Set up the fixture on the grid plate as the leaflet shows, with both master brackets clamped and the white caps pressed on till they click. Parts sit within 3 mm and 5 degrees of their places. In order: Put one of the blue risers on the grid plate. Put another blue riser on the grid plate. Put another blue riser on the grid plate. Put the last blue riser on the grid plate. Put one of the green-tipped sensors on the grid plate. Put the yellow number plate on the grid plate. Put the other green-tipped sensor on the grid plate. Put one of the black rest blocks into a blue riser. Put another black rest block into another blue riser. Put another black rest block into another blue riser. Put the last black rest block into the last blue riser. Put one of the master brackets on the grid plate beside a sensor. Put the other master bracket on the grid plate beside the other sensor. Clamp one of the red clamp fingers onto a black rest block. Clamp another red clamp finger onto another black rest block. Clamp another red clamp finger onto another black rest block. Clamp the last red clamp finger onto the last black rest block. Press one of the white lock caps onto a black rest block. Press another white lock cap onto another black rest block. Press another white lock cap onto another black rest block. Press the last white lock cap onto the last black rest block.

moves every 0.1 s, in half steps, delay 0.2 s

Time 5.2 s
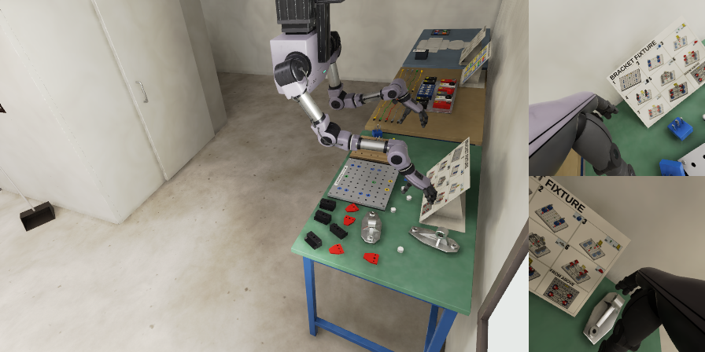C536 R635741509500600500586500449096t515488623i526605624m505606625r484606622l460602603e547684566 L671720629500600500414500551096t515512623i526395624m505394625r484394622l460398603e580692674

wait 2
Lr501511501l500502501
Lr504542494l505524507
Lr505563467l511553495
Lr503549447l512560467
Lr501521458l507537454
Lr500503480l501509467
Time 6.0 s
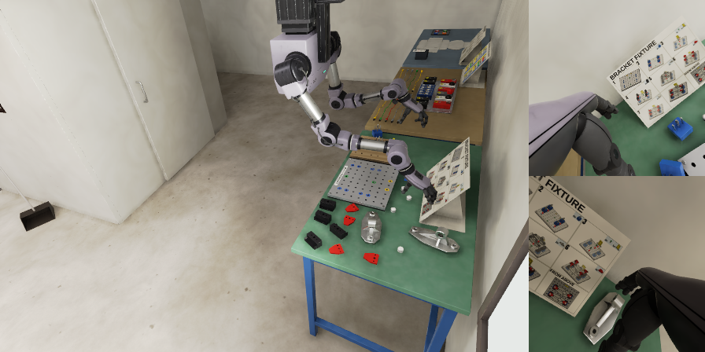C536 R635741509500600500586500449096t515488623i526605624m505606625r484606622l460602603e547684566 L671720629500600500414500551096t515512623i526395624m505394625r489451602l469441605e580692674

Lr500501493l499498485
Lr500500495l500499494
B498503500
B494511500
Ll500500499 B489523500
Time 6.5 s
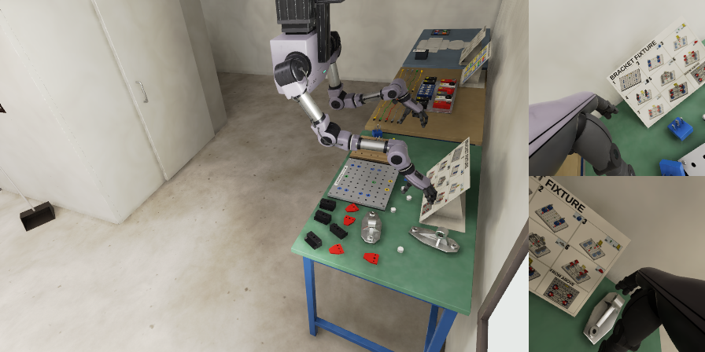C536 R635741509500600500586500449096t515488623i526605624m505606625r484606622l460602603e547684566 L672720629500600500414500551096t515512623i526395624m505394625r489460567l473462561e580692674

B483534500
B478544500
B475550500
B473556500
B472558501
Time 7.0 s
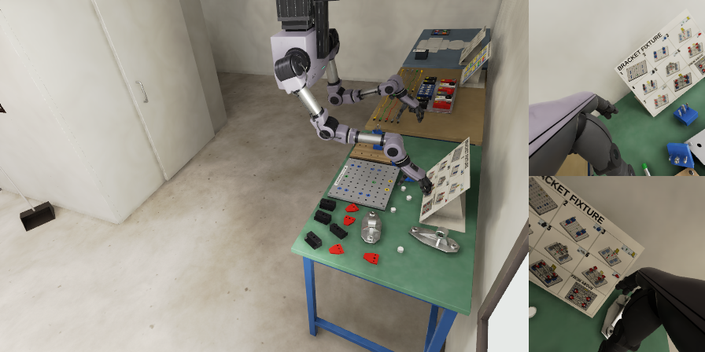C536 R636741526500600500586500449096t515488623i526605624m505606625r484606622l460602603e548684580 L673720647500600500414500551096t515512623i526395624m505394625r489460566l473462559e581692688

B471558501
B472556500
B474551500
B478543500
B482536500
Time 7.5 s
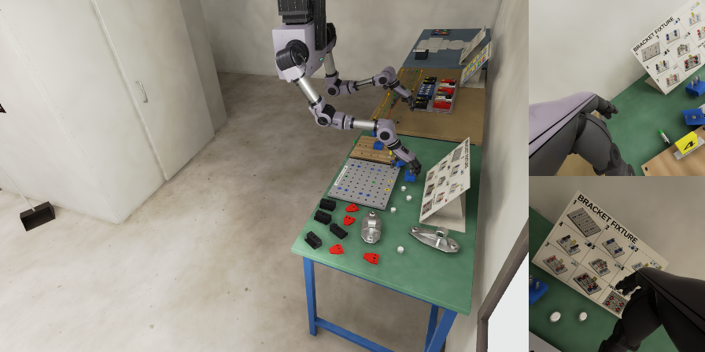C536 R639742561500600500586500449096t515488623i526605624m505606625r484606622l460602603e551684614 L675720682500600500414500551096t515512623i526395624m505394625r489460566l473462559e583692723

B488525500
B493514500
hold
hold
hold
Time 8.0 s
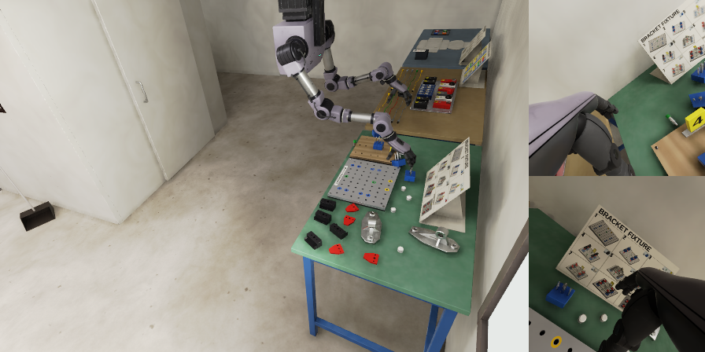C536 R640741577500600500586500449096t515488623i526605624m505606625r484606622l460602603e552684633 L676720698500600500414500551096t515512623i526395624m505394625r489460566l473462559e584692741

hold
hold
hold
R493488488497502497500 L488500516500496500500t500497501i500503501m500503500
R484472473494504492500 L474500531500490500500t500494501i499506501m500507500
R472460462488506489500 L459502548500486500500t500491501i499509501m500510500
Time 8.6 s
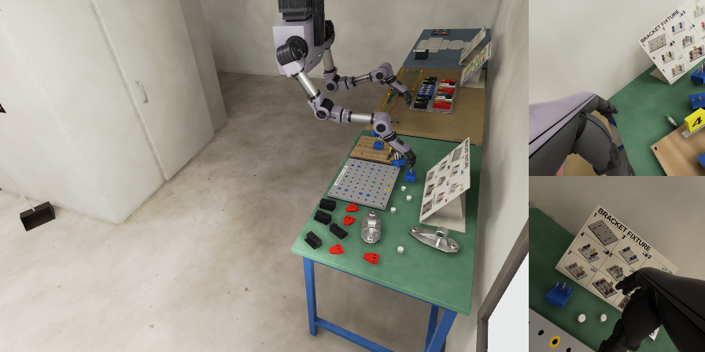C536 R640741576500600500586500449096t515488623i526605624m505606625r484606622l460602603e552684633 L676720697500600500414500550096t515512623i526395624m505394625r489460566l473462559e584692741

R467448457487508486500 L456502555500484500500t500490501i499510500m500510500
R460436453485508486500 L449512566500482500500t500490500i499510500m500510500
R454428452483508485500 L446528567500480500500t500495501i500501500m500502500
R451424457482506483500 L453554556500478500500t500481500i500507500m500509499r500499498l500500498
R449420463480506483500 L465578543500478500500t500499500i500502500m500502500r500499500l500501500
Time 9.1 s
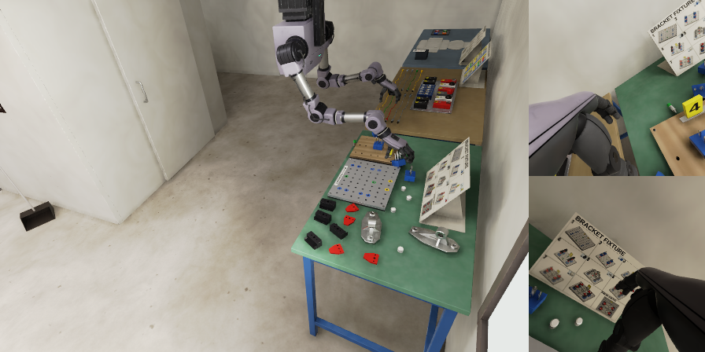C536 R632727565511599488582484445096t515488623i526605624m505606625r484606622l460602603e544688633 L665722711500600500407500537074t515498625i524409626m505408625r489460566l473462559e573691756

R448414469480506483500 L474594529500476500500t500497500m500504500r500500501l500500501
R449414475481504485500 L483598520500476500500t500507499m500499500l500500501
R449414483481504485500 L489600512500478500500t500503499m500499500
R450418488483504485500 L492596506500480500500
R454428493484502488500 L497586503500482498500
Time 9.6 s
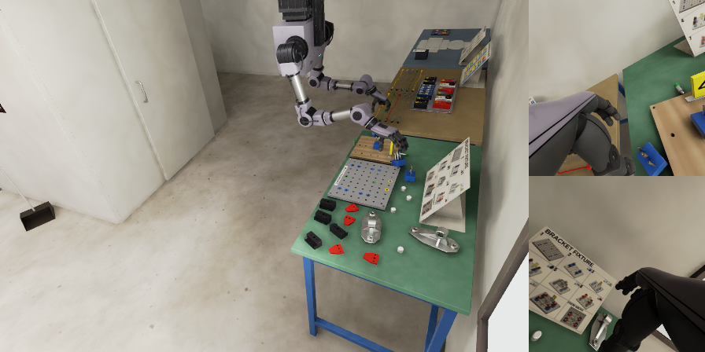C536 R618705556525592470575462446096t515488623i526605624m505606625r484606622l460602603e530692633 L657744721500600499401500517067t515494625i524411626m505412625r489460566l473463560e560689760

R462438497486500490500 L498572501500484498500
R471452501490500491500 L500556500500486500500
R479464501493500494500 L500544500500490500500
R489480501497500497500 L500526500500494498500
R496494501 L500510500
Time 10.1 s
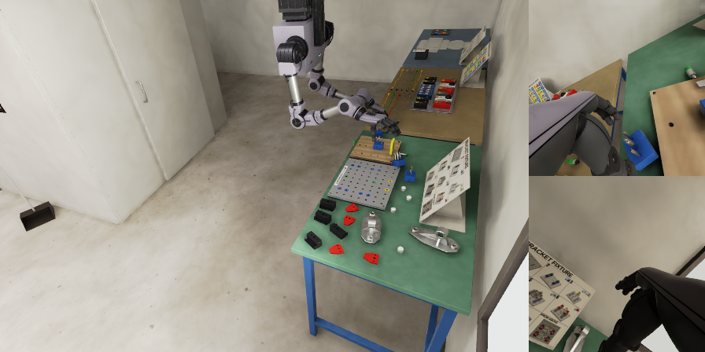C536 R608688554534584458570448451096t515488623i526605624m505606625r484606622l460602603e520694633 L656763722500600499400500502069t515495624i524411626m505411625r489460566l473463560e559692751

hold
hold
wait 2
L500526498
L499552496501500502500
L499556496
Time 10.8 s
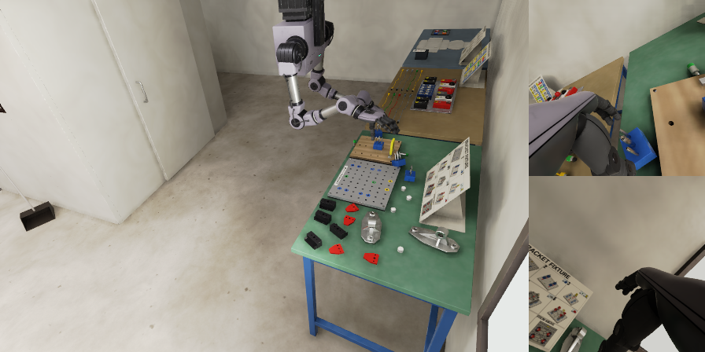C536 R607686554534584458570447451096t515488623i526605624m505606625r484606622l460602603e519694633 L656766722501600499400501500069t515495624i524411626m505411625r489460566l473463560e559692750

L500548498
L498546500
L499542498
L498526500
hold
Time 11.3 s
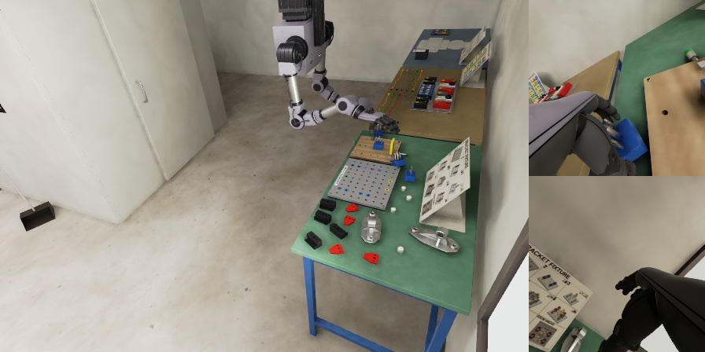C536 R607686554534584458570447451096t515488623i526605624m505606625r484606622l460602603e519694633 L656779721500600500400500501069t515495624i524411626m505411625r489460566l473463560e564693745

hold
hold
Lt500496500i500502499m500504500
Lt500492500i500505499m500507500
Lt500489500i499508500m500510500
Lt500489500i499510500m500499500
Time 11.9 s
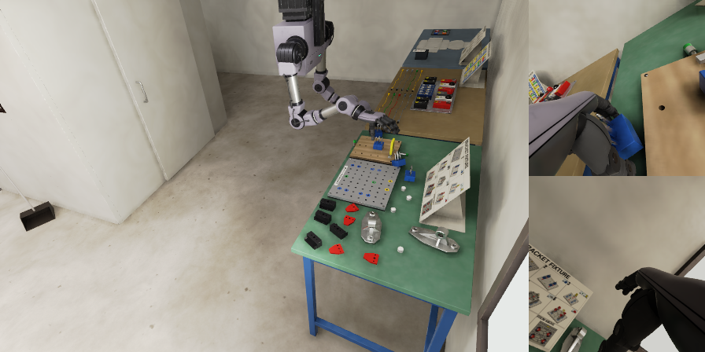C536 R607686554534584458570447451096t515488623i526605624m505606625r484606622l460602603e519694633 L656782721500600500400500500067t515494624i524412626m505412625r489460566l473463560e565693744

L500500500t500496500i499505500m500497500
Lt500496500m500504499r500500499
Lt501481497i499510499m500513498r500500497l500500498
Lt503467492i499517498m500519496
Lt503464490i499519497m500518496r500500497l500500497
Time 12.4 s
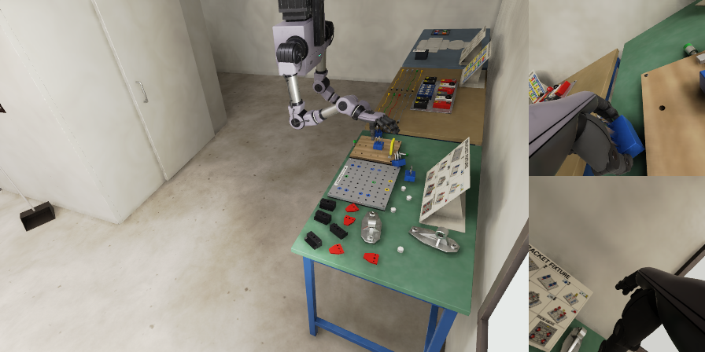C536 R607686554534584458570447451096t515488623i526605624m505606625r484606622l460602603e519694633 L656782721500600500400500500054t515486624i524418625m505416625r489460566l473463560e565693744

Lt503463489i498520496m500519495r500500497
Li498520497r500500497l500500498
Lt504463489r500500497l500500498
Lr500500497l500500498
L500488500
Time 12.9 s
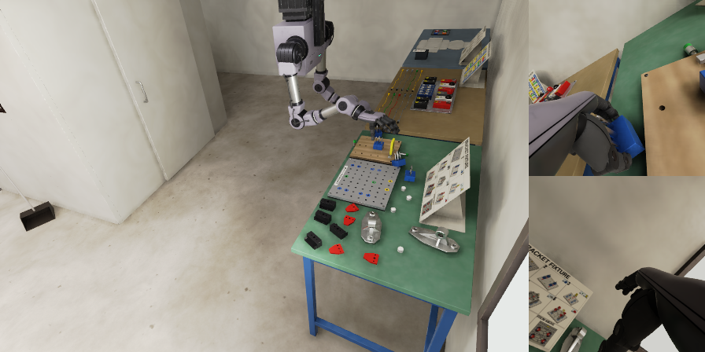C536 R607686554534584458570447451096t515488623i526605624m505606625r484606622l460602603e519694633 L656782721500600500400500500050t514484624i524419625m505419625r489460561l473463556e565694744

L500468500t504464490r500499497l500499498
L502444500500494500500t504465490i498519497m500518496l500499498
L504420499500486500500t504466490m500517496l500499498
L502406499500480500500t504467491i499518497r500499499
L502396499500476500500t504468491i499517497m500516496r500498499l500499499
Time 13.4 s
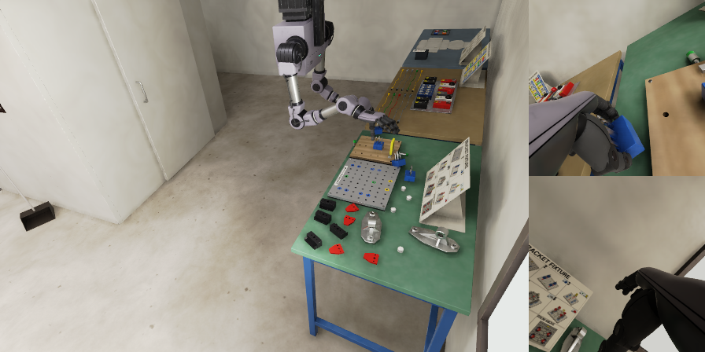C536 R607686554534584458570447451096t515488623i526605624m505606625r484606622l460602603e519694633 L656774721500600500400500497050t514484624i524419625m505420625r488459557l473462553e562693746

L502388500500474500500t504469492
L504386499500472500500l500499499
L504396499502474500500
L507408498502478500500t503470493i499516498m500515497
L511432499502482500500
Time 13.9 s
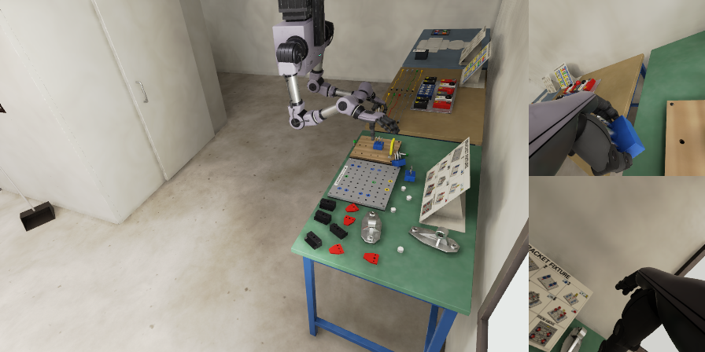C536 R607686554534584458570447451096t515488623i526605624m505606625r484606622l460602603e519694632 L656746721500600499403500475050t515485625i524419625m505420625r488457556l472460551e557692747

L519452498500486500500
L519472497500490500500
L513488499
hold
Lt503468492m500516496
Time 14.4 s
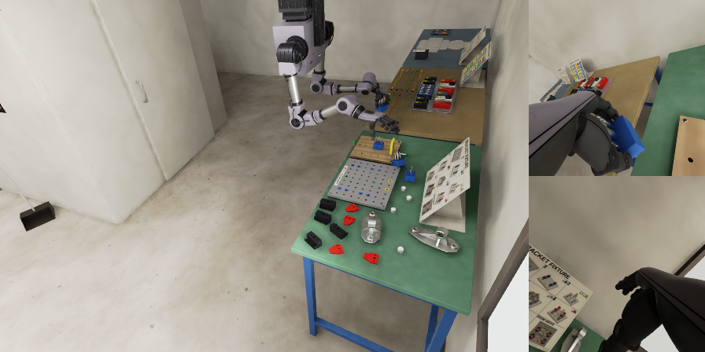C536 R607686554534584458570447451096t515488623i526605624m505606625r484606622l460602603e519694633 L659733720500600500407500462050t515485625i524419625m505420625r488457556l472460551e561693742

hold
L500498500t503467491i499517497 B500499498
B500499493
B500500485
B500500477
B500500468
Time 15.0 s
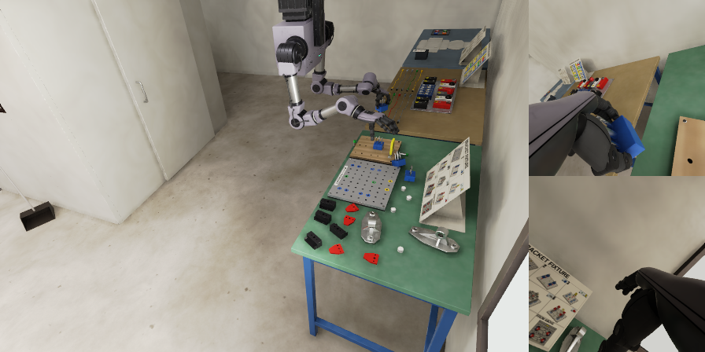C536 R606686553534584457569447451096t515488623i526605624m505606625r484606622l460602603e518694632 L660733719500600500407500463050t515485625i524420625m505420625r488457556l472460551e562693742

B500500460
B500500453
B501500448
Lt504468492 B501500440
B500500435
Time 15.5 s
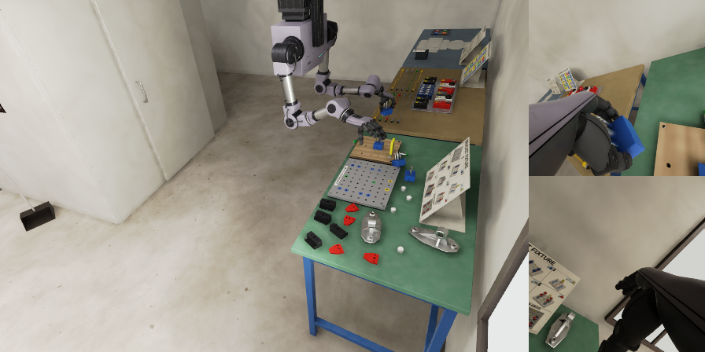C536 R589686545529584454563447443096t515488623i526605624m505606625r484606622l460602603e511694634 L662733703500600500403500475050t515485624i524420625m505420625r488457556l472460551e568694737

B500500430
B500500425
B500500422
B500500419
B500500418
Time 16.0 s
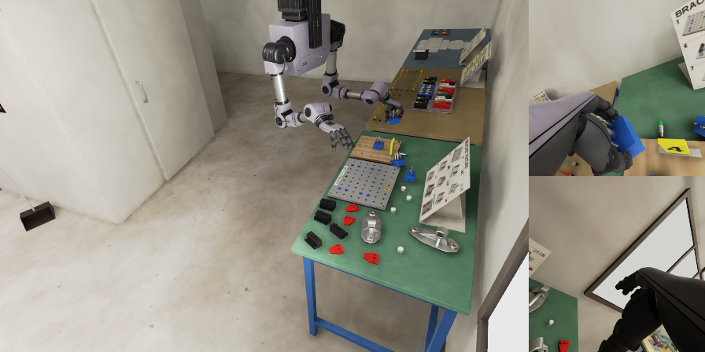C536 R552686536517584448547447429096t515488623i526605624m505606625r484606622l460602603e498694641 L662733671500600500400500499050t515485625i524420625m505420625r488457556l472460551e579694727

B500500415
B500500415
B501500417
B501500417
B500500417
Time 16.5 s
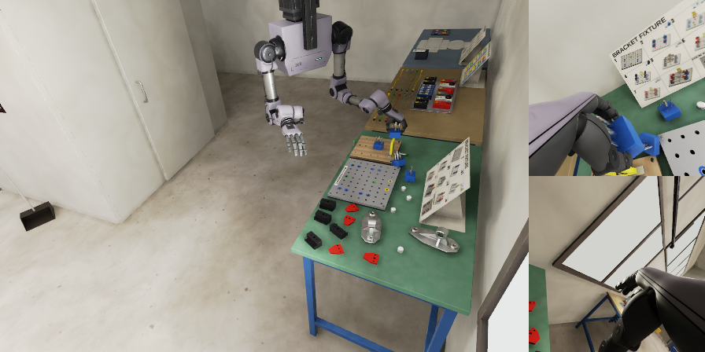C536 R504686537500584446523447418096t515488623i526605624m505606625r484606622l460602603e485694653 L650733632500600500404500529050t515485625i524420625m505420625r488457556l472460551e588694711

B500500420
B500500424
B500499429
B500499432
B500500439
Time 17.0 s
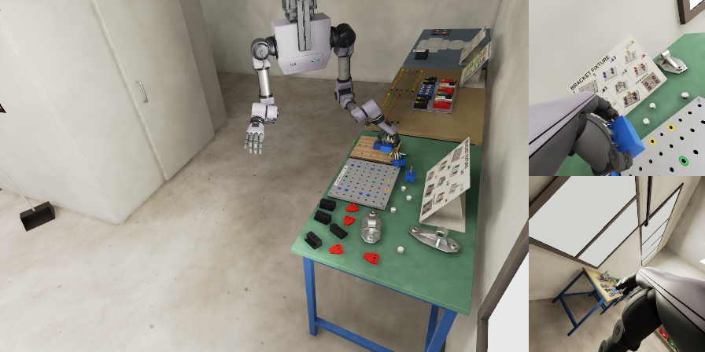C536 R461686551484584448498447415096t515488623i526605624m505606625r484606622l460602603e477694669 L628733599500600500417500556050t515485625i524420625m505420625r488457556l472460551e592694693

B500500445
B500500451
B500500458
B500500465
B500500473
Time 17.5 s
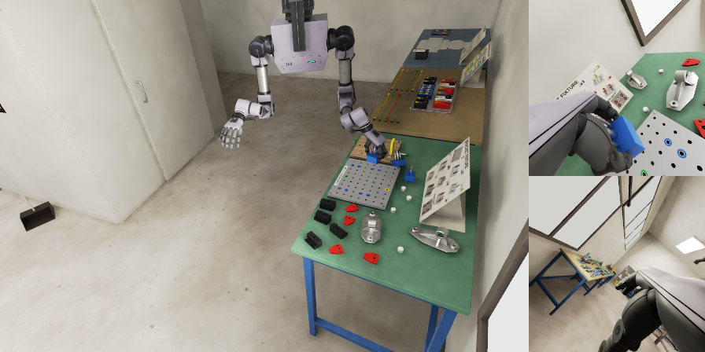C536 R431686571473584453479447418096t515488623i526605624m505606625r484606622l460602603e473694681 L605733580500600500432500573050t515485625i524420625m505420625r488457556l472460551e591694680

B500500482
B500500489
hold
hold
hold
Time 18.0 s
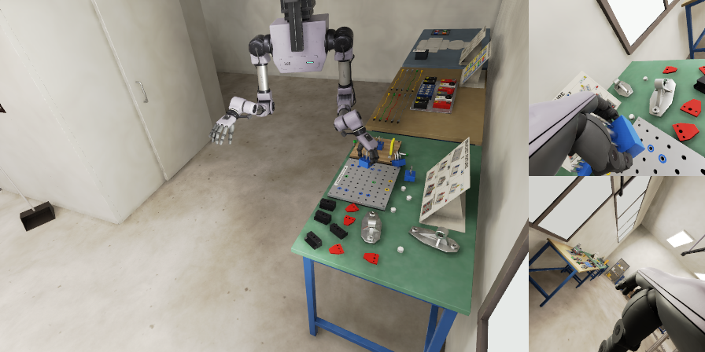C536 R421686580468584456471447420096t515488623i526605624m505606625r484606622l460602603e473694687 L595733574500600500439500579050t515485625i524420625m505420625r488457556l472460551e590694674

L499506489500496500500
L499520479500490500500
L498540481500486500500
L500556490500482500500
L499576496500478500500
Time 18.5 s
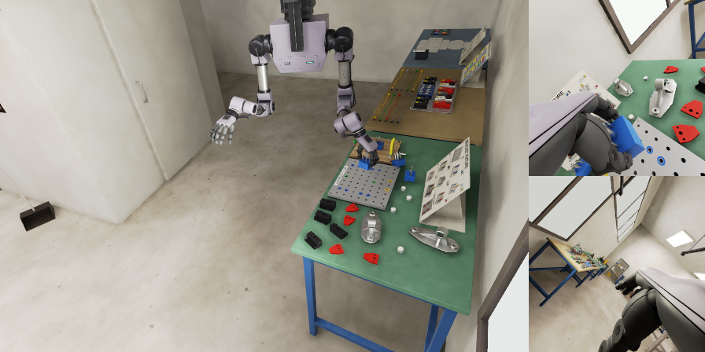C536 R421686580468584456471447420096t515488623i526605624m505606625r484606622l460602603e473694687 L595735572500600500436500577050t515485625i524420625m505420625r488457556l472460551e589694672

L499586496498476500500
L499590498500478500500
L500588498500478500500
L500574498500480500500
L500560500500482500500
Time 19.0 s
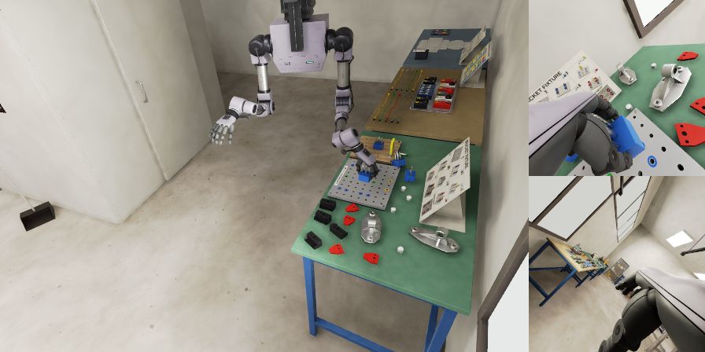C536 R421686581468584456471447420096t515488623i526605624m505606625r484606622l460602603e473694687 L595756570500600500423499564050t515485625i524420625m505420625r488457556l472460551e585694666

L500548500498486500500
L500540500498490500500
L500522500500494500500
hold
hold
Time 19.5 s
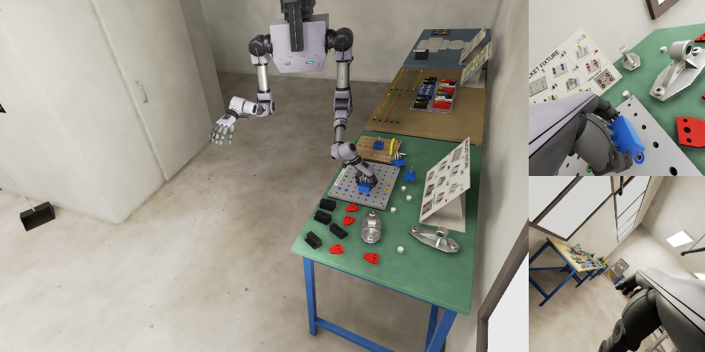C536 R421686580468584456471447420096t515488623i526605624m505606625r484606622l460602603e473694687 L595772570500600500414500552050t515485625i524420625m505420625r488457556l472460551e582694659

hold
L500508498503504495500
L499516498504506493500
L499520498503504495500
L500520500
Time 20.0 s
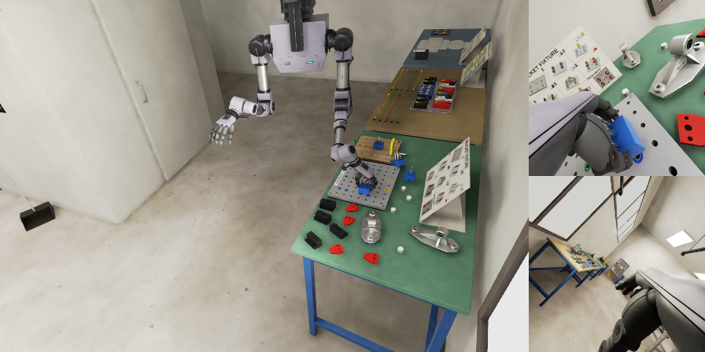C536 R421686580468584456471447420096t515488623i526605624m505606625r484606622l460602603e473694687 L595774570502600501415501552050t515485625i524420625m505420625r488457556l472460551e581694657

L502518499
L502516500
L502510500
L500502500t502468491
L500500500
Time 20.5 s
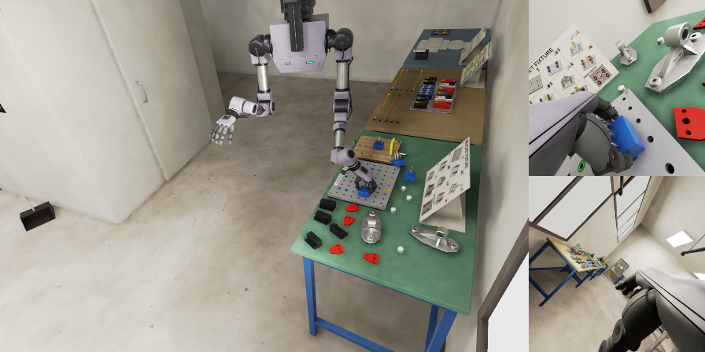C536 R421686580468584456471447420096t515488623i526605624m505606625r484606622l460602603e473694687 L595780570503600502415502553050t515485625i524420625m505420625r488457556l472460551e580694654

hold
L500502500t502475495i499513499m500512497
Lt501491499i500504500m500504499
Lt501500500i500499500m500499500
Lt500501500
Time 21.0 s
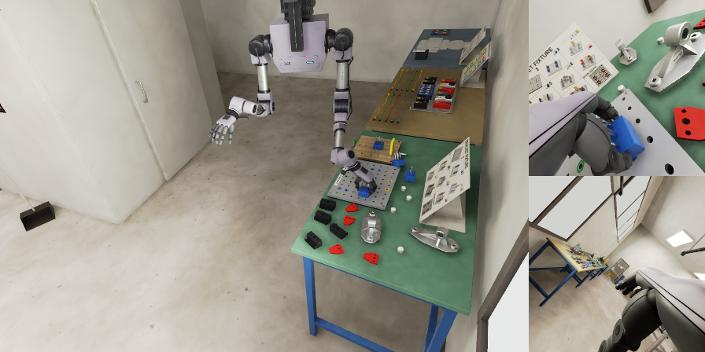C536 R421686580468584456471447420096t515488623i526605624m505606625r484606622l460602603e473694687 L595780570503600502415501553050t514485624i524419626m505420625r488457556l472460551e580693653

hold
Lt500501500i500499500m500499500
Lt500502500i500497500m500497500
Lt500507500i501493500m500493500r500501503l500501502
Lt500509500i501491500m500492500r500502506l501502505
Lt500507500i500495500m500495500r500503507l500502506
Lt500503500i500499500m500499500r500502506l500501505
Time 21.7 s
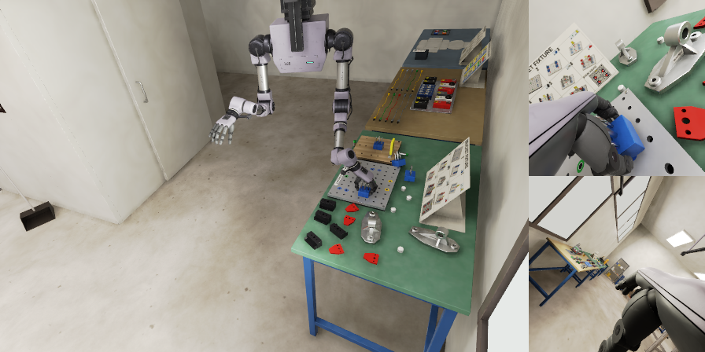C536 R421686580468584456471447420096t515488623i526605624m505606625r484606622l460602603e473694687 L595780570503600502415502553060t515490624i524414626m505415626r488457556l472460551e580693653

Li500502500m500501500r500501504l500500504
Lt501499500i500502500r500500503
hold
hold
hold
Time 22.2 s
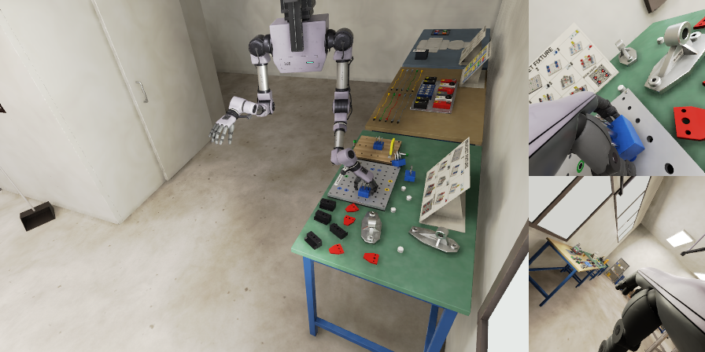C536 R421686580468584456471447420096t515488623i526605624m505606625r484606622l460602603e473694687 L595780570503600502415502553070t515496624i524411625m505411626r489460566l473462559e580693653

L500480500
L500456500
L500436500
L501428502500502500500
L510434511507510504500
L521454522515520506500
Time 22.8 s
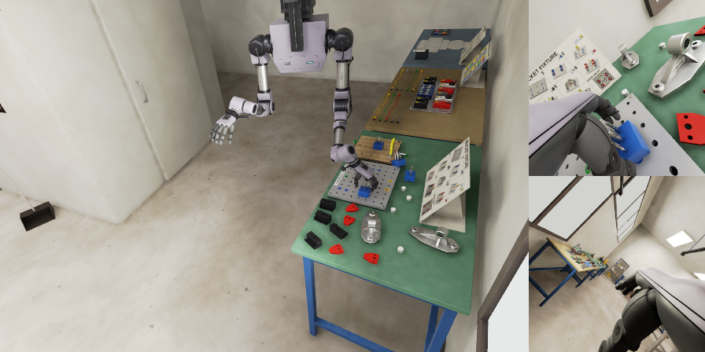C536 R421686580468584456471447420096t515488623i526605624m505606625r484606622l460602603e473694687 L595772570503600502415502553070t515495624i524411626m505411626r489460566l473462559e581694657

L534468531518526509500
L540482537520528511500
L542490537517530513500
L542492537515530514500
L546494540515532514500
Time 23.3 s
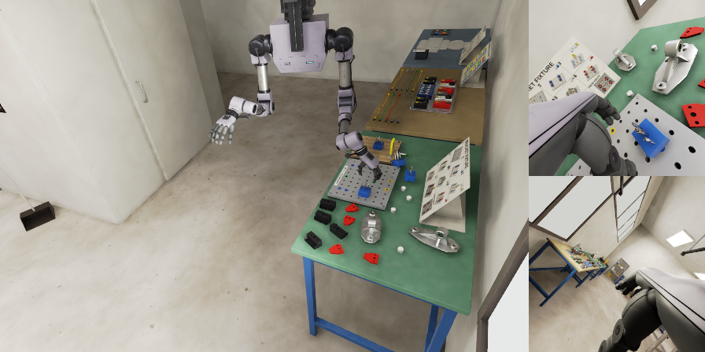C536 R421686580468584456471447420096t515488623i526605624m505606625r484606622l460602603e473694687 L601760576498599514426489567069t515495624i524411626m505411626r489460566l473462559e591694666

L548494541513534514500
L549496537509532515500
L551498537506532516500
L553498536504534516500
L553496534502534515500
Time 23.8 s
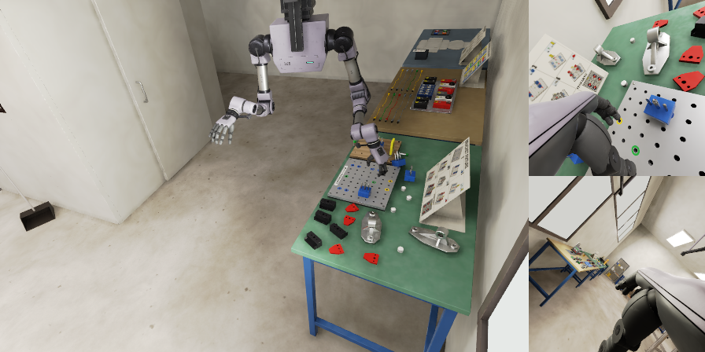C536 R421686580468584456471447420096t515488623i526605624m505606625r484606622l460602603e473694687 L612759587493596527451473583069t515495624i524411626m505411626r489460566l473462559e613688675

L554498532499532514500
L556498530496532516500
L557500527494532515500
L561500521491532512500
L563502520487532509500
